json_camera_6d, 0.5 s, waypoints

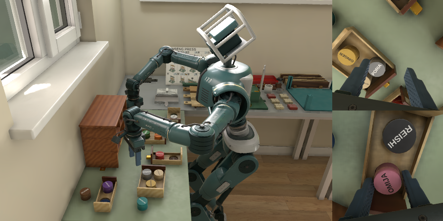R -189 42 1629, -1 88 47, 71 -32 63, 46. L -132 203 1164, -1 88 47, -49 -42 77, 56. Base. Camera 851, 1 -88 -47
{"right": {"position": [-0.189, 0.042, 1.629], "rotation": [-0.706, -0.342, 0.620, 0.708, -0.324, 0.627], "gripper": 0.046}, "left": {"position": [-0.132, 0.203, 1.164], "rotation": [-0.874, 0.224, -0.431, -0.486, -0.416, 0.769], "gripper": 0.056}, "base": [0.000, 0.000, 0.000]}

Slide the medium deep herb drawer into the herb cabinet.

{"right": {"position": [-0.189, 0.027, 1.619], "rotation": [-0.693, -0.348, 0.631, 0.721, -0.316, 0.617], "gripper": 0.046}, "left": {"position": [-0.132, 0.203, 1.164], "rotation": [-0.874, 0.224, -0.431, -0.486, -0.416, 0.769], "gripper": 0.056}, "base": [0.000, 0.000, 0.000]}
